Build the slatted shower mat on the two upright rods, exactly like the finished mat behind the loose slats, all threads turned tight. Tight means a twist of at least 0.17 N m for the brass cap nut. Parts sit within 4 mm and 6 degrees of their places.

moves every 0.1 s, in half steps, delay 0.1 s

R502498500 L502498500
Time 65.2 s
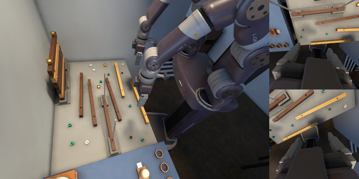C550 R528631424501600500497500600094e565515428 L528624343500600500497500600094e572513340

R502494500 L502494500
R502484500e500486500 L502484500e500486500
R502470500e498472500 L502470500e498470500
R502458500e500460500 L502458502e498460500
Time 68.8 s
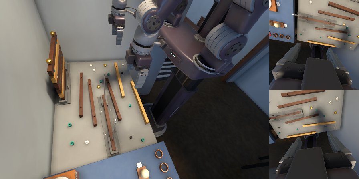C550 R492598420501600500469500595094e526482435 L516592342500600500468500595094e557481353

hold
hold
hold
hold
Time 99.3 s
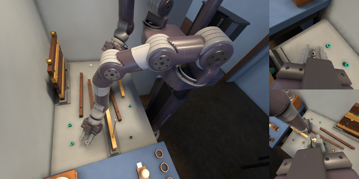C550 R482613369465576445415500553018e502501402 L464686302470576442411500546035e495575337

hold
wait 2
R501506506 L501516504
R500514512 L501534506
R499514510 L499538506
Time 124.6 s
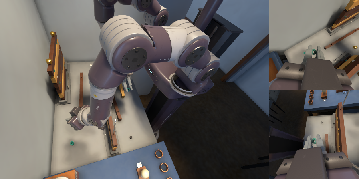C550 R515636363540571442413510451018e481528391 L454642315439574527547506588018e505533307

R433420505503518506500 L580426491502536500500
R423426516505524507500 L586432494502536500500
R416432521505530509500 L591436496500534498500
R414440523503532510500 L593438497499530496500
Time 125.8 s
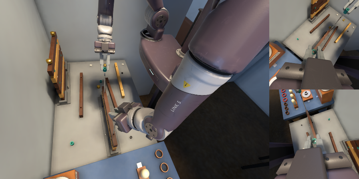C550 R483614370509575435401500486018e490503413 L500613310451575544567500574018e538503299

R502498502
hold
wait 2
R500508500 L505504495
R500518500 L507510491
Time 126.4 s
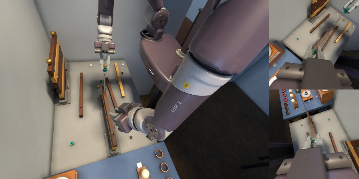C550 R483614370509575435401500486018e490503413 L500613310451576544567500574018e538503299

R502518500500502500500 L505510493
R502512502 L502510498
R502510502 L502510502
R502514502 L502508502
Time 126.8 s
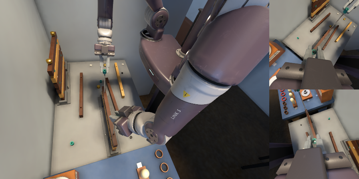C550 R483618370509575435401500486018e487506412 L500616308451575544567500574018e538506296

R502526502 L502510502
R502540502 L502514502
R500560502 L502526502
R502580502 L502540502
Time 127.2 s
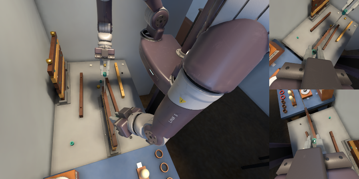C550 R483624370509575435401500486018e482512410 L500619308451575544567500574018e537508294

R502586502 L500560500
R502586502 L502578502
R502586502 L504586503
R502584502 L504586501498498500500
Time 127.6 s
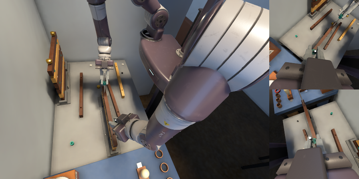C550 R483643370510575435401501486018e472531407 L500632309451575545567500574018e532521287

R501570504 L504586503
R501552504 L504584503
R504532503 L504570503
R502516502500500500516 L502550500
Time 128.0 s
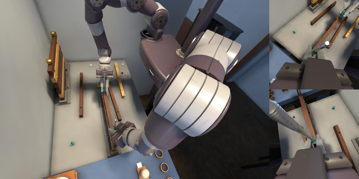C550 R483659370509575435401500486018e468547405 L500652309451575544567500574018e528540281

L502530500
L502516502500500500516
R502498502 L502506502
hold
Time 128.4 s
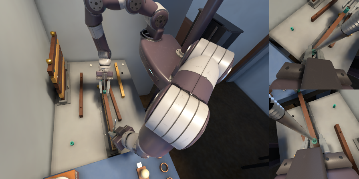C550 R483661370510575435401500486034e467550405 L500661309451575544567500574034e527549279

L502498502
L502498502
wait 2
R500494514 L511492493
R496488530 L523488483500498500518
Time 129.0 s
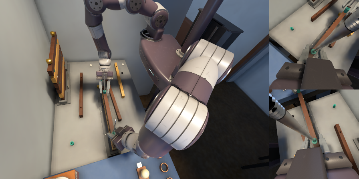C550 R483661370510575435401500486034e467550405 L500661308451575544567500574034e527549279

R493484548500504500500 L534480474500494500500
R490484561500510498500 L544474472500490498500
R480492570501520496500 L544474490505486493500
R470502575501530496500 L538474517508482487500
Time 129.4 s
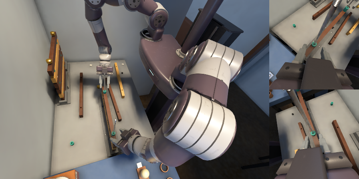C550 R481658379508575435401501490034e465547416 L507657303450575542563499577052e535545275

R463510580501536496500 L528480546507482481500
R458514585500536498500 L519486567506486473500
R454518589500536500500 L515490569500492468500
R451520592502536502500 L513494564494498467500
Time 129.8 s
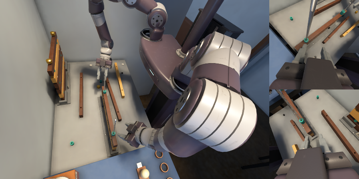C550 R472660399491575435402503518034e464550442 L514652313458582539551485585052e531537282

R451520592503536505500 L514498560490504468500
R453520590503536506500 L512498556486510470500
R459520581504536503500 L511500554483514474500
R462518570504536501500 L509502554481518477500
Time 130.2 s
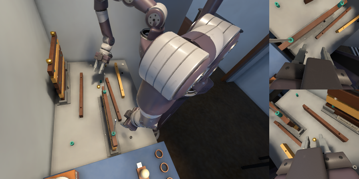C550 R462664416474575439409501541034e467553456 L516652325477591534549481585052e519532296

R466514560504536499500 L505502551480522481500
R470514556505536497500 L503502551482526485500
R470514556504536499500 L501506553482528487500
R470514556504536499500 L498510556481528489500
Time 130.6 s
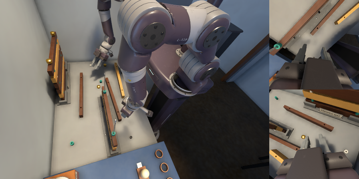C550 R454668431460577450423501564034e470555464 L517653337496598522560485579052e509529321

R470514556502538498500 L496512560481528493500
R470514554502536498500 L491518563482530496500
R470514554502536500500 L484526571486530496500
R470514554502536500500 L475532577488528498500
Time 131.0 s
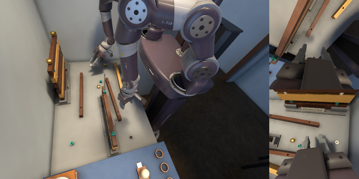C550 R446672445448578466447501585034e472559468 L514657353506600505577492564052e507531354

R472516555500536500500 L465534580492526501500
R475516553500536500500 L457532579496524501500
R475518551500536502500 L451528576499522504500
R477522547500534502500 L450526574503518506500
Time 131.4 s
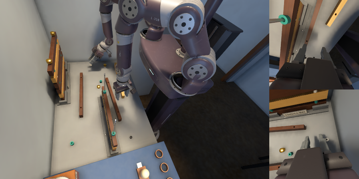C550 R440676456441578480469501595034e473562469 L507663369507600497586495550052e506537369

R480528546499530504500 L455526566505514509500
R480536544501524506500 L460526557507512509500
R485532532501516506500 L472522541505510507500
R494522517501508504500 L487518522
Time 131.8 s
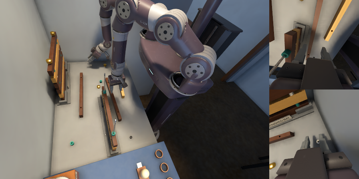C550 R435683467436577493491501600034e474570470 L497669384501600498592499540052e504543381

R499512508 L495510509504502503500
hold
hold
hold
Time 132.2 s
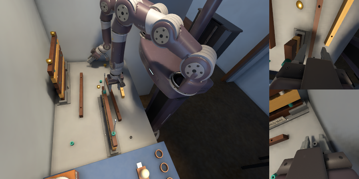C550 R433687469434575496494501600034e474574471 L495672388500600500593500537052e504546383

hold
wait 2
R503496496 L503500496
hold
hold
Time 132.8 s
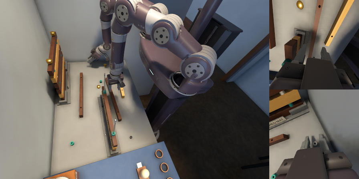C550 R434686469435576496494501600034e474574471 L495672387500600500593500537052e503546382

hold
R506516497 L502522500
R509536495 L504548501
R509542495 L506566499
R509536495 L504574501
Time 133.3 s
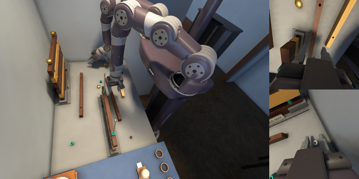C550 R434691469435575496494501600034e475578470 L495677387500600500593500537052e503551383

R506526497 L502570500
R504514499502502500480 L502558498
R502504498 L500540498
R502498498500500500500 L500522498
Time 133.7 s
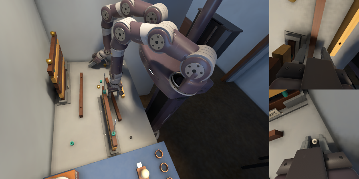C550 R435697468434575497495500600018e476585469 L495694387500600500593500537052e503569383

L500508500
hold
R500498500500500500493
R500498498500500500504 L502498498500500502460
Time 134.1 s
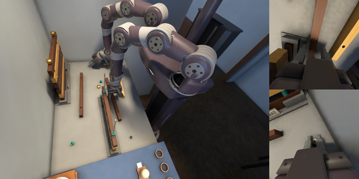C550 R435697468435576496495500600018e476585469 L495696388500600500593500537052e504570382

R502498498 L502498498500500502460
L502498498500500500465
hold
hold
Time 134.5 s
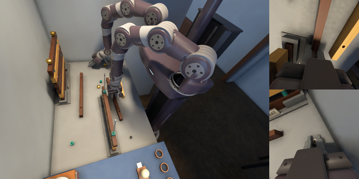C550 R435697468435576496495500600018e476585469 L495696388499600500593501537020e504570382

L502498500
hold
hold
hold
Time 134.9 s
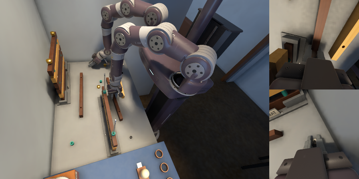C550 R435697468435576496495500600018e476585469 L495696388499600500593501537020e504570382

L502484498
L502464498
L504438499
R502496498 L508418499500498500500
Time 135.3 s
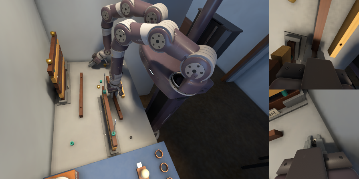C550 R435697468435576496495500600018e476585469 L495688388499600500593501537020e504563382

R502484498 L516404500500492500500
R502468500 L524398501500486500500
R502452498 L531396498500478500500
R503442494 L533398494498470500500
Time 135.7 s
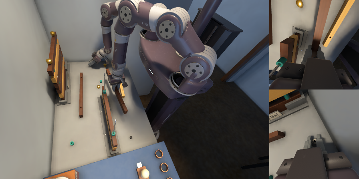C550 R435693468435576496495500600018e476582470 L498669389499600501589501545020e507547382

R511440477498496498500 L528400488498468500500
R520444456497490495500 L521398479500470500500
R527444437497486495500 L513398467500476498500
R535444422497482495500 L503402460500486498500
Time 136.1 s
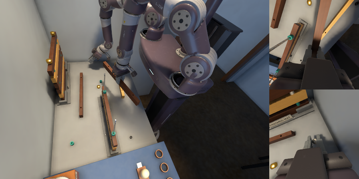C550 R438680462437577493491502600018e473569468 L503647385498600500577501564020e514524379

R538442412496478497500 L494406453
R539444410498476500500 L488410444498504500500
R540444413498476502500 L482414437498514500500
R542444413498474502500 L479420433498522500500
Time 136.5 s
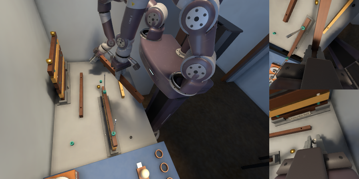C550 R446668443440578482475503597018e470556460 L501626374499600500576501565020e521506366

R540442413499470504500 L476430428500528500500
R538442412501470506500 L474440424500534500500
R540442413499470506500 L473450418498534502500
R540442415499468504500 L473460414498532502500
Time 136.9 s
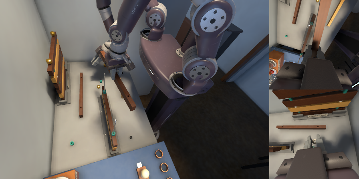C550 R456654422444576469453501588018e469544445 L495611356499600501590500543020e530494348

R537448424499470504500 L477478416498524500500
R531456436500476502500 L482496425498514500500
R522468455498484502500 L488510452
R514480474498490502500 L495516477
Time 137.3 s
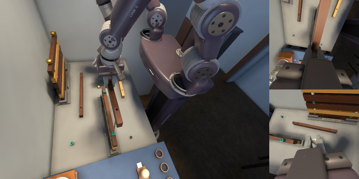C550 R463644409449576459438500579018e471536434 L490610340500600501595500531020e528494341

R508492489 L499510492
R505496497500498500500
R502498500
Re499500504 Le492494501
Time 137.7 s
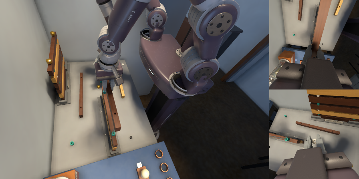C550 R463643407450575458436500577018e471535433 L490611339500600500595500531020e527495340

Re492506503
hold
hold
hold
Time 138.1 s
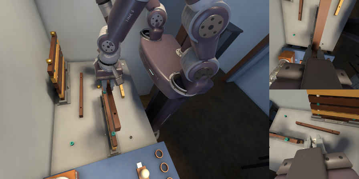C550 R463643407450575458436500577018e470535433 L490611339500600500595500531020e526495340

hold
L504498501
hold
L504496501
R504498501
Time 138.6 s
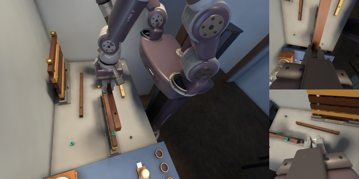C550 R463643407450575458436500577018e470535433 L490611339500600500595500531020e526495340

L502498500
L502498500
L506506501
L512522500500502502500
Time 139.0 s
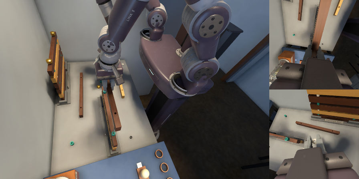C550 R464643407450575458436500577018e470535433 L490611340500600500595500531020e526495340

L512526500
L506516501
L502510500502500502500
L504510499503500506500
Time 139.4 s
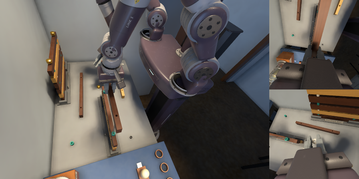C550 R464643407450575458436500577018e470535433 L492616340499600500595501530020e523497340

R502498498 L506518497501500508500
L506530497
L504546499500500498500
L500562500499500494500
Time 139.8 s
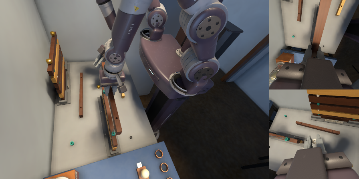C550 R464643407450575458436500577018e470535433 L492621340495600501595505530020e520499340

L498572500497500494500
L500572500
L504572501
L506572501
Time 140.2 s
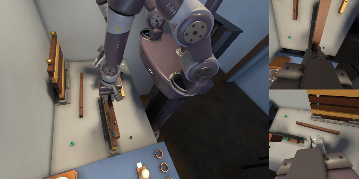C550 R463643407450576458436500577018e470535433 L491637340499600500595501530020e508512340

L504566501
L502556498
L502540498
L504522501500500500500
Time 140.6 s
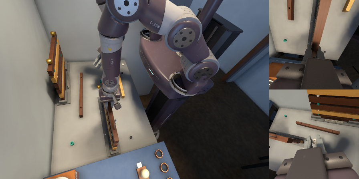C550 R463643407450576458436500577018e470535433 L492653340499600500595501531020e498528340

L504510501500500500515
hold
hold
hold
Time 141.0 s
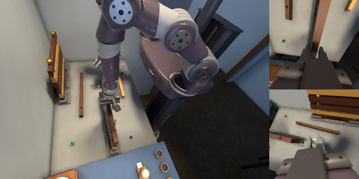C550 R464643407450575458436500577018e470535433 L492655340499600500595501530035e498529340

hold
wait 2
R506490489500496502500 L502484500
R509478475499490504500 L502468500
R513462451499482506500 L504454499
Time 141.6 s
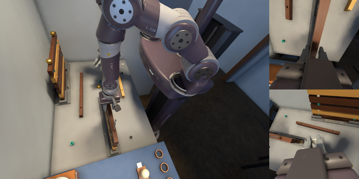C550 R464643406450575457435500576018e470534432 L492654340499600500595501531035e498528340

R514448429499474510500 L507444495
R517442418500470512500 L526454483500494500500
R518440414500468514500 L548474472500488498500
R518440412506472517500e563438422 L566494459502480498500
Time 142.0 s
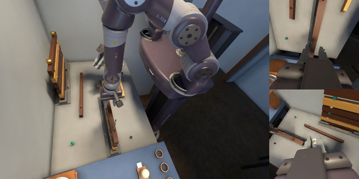C550 R467631390454572448421494561018e478522416 L496643338499600500594501533035e505517337

R518442410510476515500e584434419 L577508452506472499500
R522444410512484514500e591436424 L578512450508468499500
R526450413513490512500e596444434 L570512449510466501500
R534464412511492508500 L562514448510466503500
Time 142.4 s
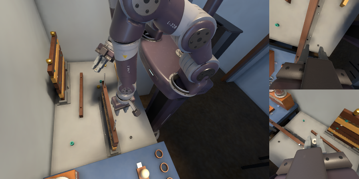C550 R470620373454571446414482548018e493511402 L510645328499600504587499550035e506518325

R544476411510494503500 L553518449511466506500
R550486412506498499500 L548524444511468508500
R553492410505502495500 L545534438511470512500
R553494410501504492500 L542544431506472513500
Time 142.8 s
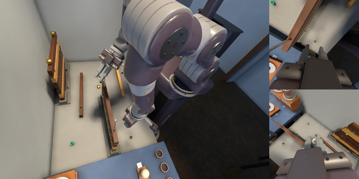C550 R479614353454573450414476544018e511504390 L522649316493599512571496570035e514525300

R551494410497508490500 L538550430502474514500
R547494409494512485500 L534544440501474510500
R547494409490514483500 L529532451499476504500
R544492411489510480500 L520518468496482499500
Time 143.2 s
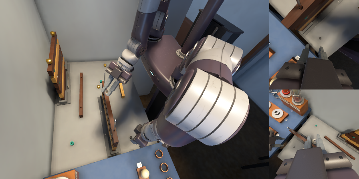C550 R490614332457576452415483550018e523504382 L531660301480597514555499584035e533538277

R540492411488506482500 L512508484496490499500
R535492420487502488500 L505502495498494500500
R530496431489496494500
R520500454492494499500 L502498502
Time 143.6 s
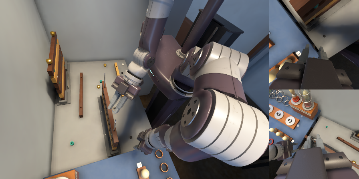C550 R500612312463577448417498555018e528507375 L534663296478597511546500589035e539540273

R509500475
R501500490498498502500
hold
hold
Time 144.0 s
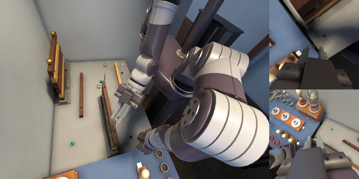C550 R503613305465576445415500553018e530510372 L534663296479597511546500589035e539540273

hold
hold
hold
R499498506
R499500508 L499498504
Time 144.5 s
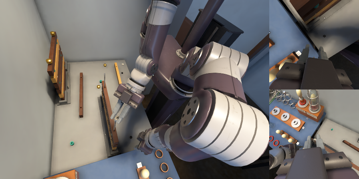C550 R503613305465575444415500553018e529510372 L534663296479597511546500589035e539540273

R499500506 L497498504
hold
hold
R499512508 L502498502
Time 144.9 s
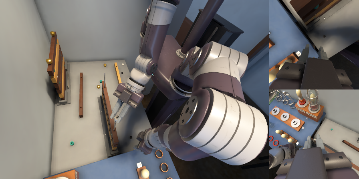C550 R503613305465575444415500553018e529510373 L533663296479597511546500589035e538540273

R496526512
R499522510
R499514504
R502512502
